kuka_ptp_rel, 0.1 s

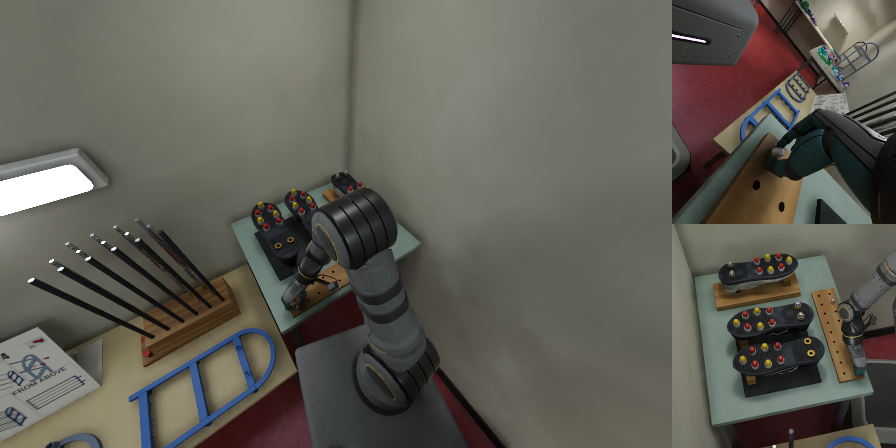R joints -23 24 -11 132 64 47 -146, 311 163 810, 0 0 -100, -26 97 0, 10, tips 13 23 104, 13 55 106, 5 36 62. Torso joints 520. Base. Camera 14 134 1490, 63 -21 -75, -32 -95 0

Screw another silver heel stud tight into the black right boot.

PTP_REL {A1 -0.14, A2 0.08, A3 -0.16, A4 -0.03, A5 0.09, A6 0.05, A7 -0.09}
GRIP(4.1)
SET_thumb({thumb_x 0.1, thumb_y 1.6, thumb_z 0.0})
SET_index({index_x 0.0, index_y -2.2, index_z 0.0})
